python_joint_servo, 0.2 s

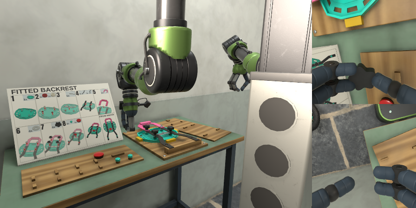R joints 29 -15 128 -37 -95 -120, 306 -425 224, 0 -1 -100, 15 99 0, 23, tips 0 -20 129, 12 20 131, -12 20 131. L joints -12 -6 100 -2 -112 -3, 434 153 96, 37 -7 -92, -90 23 -38, 18, tips 0 18 128, 12 -17 130, -12 -17 130. Torso joints 797. Base. Camera -286 511 355, 81 -56 -19, -57 -82 0
right.servo_j([0.514, -0.257, 2.232, -0.650, -1.657, -2.100])
right.gripper.move(0.023)
right.move_thumb(0.000, -0.020, 0.129)
right.move_index(0.012, 0.020, 0.131)
right.move_middle(-0.012, 0.020, 0.131)
left.servo_j([-0.204, -0.109, 1.752, -0.040, -1.951, -0.047])
left.gripper.move(0.018)
left.move_thumb(0.000, 0.018, 0.128)
left.move_index(0.012, -0.017, 0.130)
left.move_middle(-0.012, -0.017, 0.130)
torso.move(0.797)
base.move(0.000, 0.000, 0.000)

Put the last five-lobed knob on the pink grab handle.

right.move_index(0.012, 0.019, 0.131)
right.move_middle(-0.012, 0.019, 0.131)
left.servo_j([-0.255, 0.015, 1.634, 0.358, -1.948, 0.668])
left.gripper.move(0.003)
left.move_thumb(0.000, 0.013, 0.126)
left.move_index(0.012, -0.013, 0.129)
left.move_middle(-0.012, -0.013, 0.129)
